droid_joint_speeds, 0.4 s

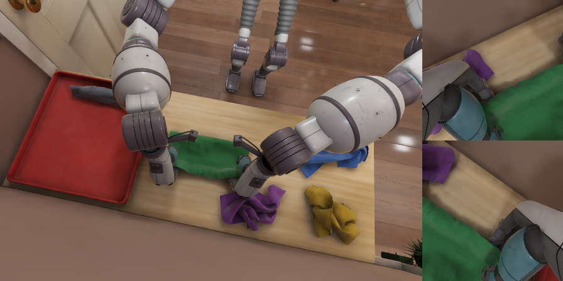R joints 82 32 -35 76 47 -97 21, 842 -295 38, -43 4 -90, 90 0 -43, 28, tips 22 34 154, 30 82 155, 6 82 154. L joints 113 16 -94 69 83 -68 57, 840 -89 39, -44 -17 -88, -90 7 43, 28, tips 21 -34 153, 30 -82 155, 6 -82 155. Torso joints 400. Base. Camera 980 -177 765, -29 -1 -96, -14 99 3

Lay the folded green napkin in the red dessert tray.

[0.05, -0.02, -0.01, -0.07, -0.01, 0.02, -0.05, 0.76, 0.000, 0.000, 0.000, 0.000, 0.000, 0.000, 0.000, 0.000, 0.000, 0.00, -0.03, 0.02, -0.09, 0.02, -0.02, -0.07, 0.75, 0.000, 0.000, 0.000, 0.000, 0.000, 0.000, 0.000, 0.000, 0.000, 0.000, 0.000, 0.000, 0.000]
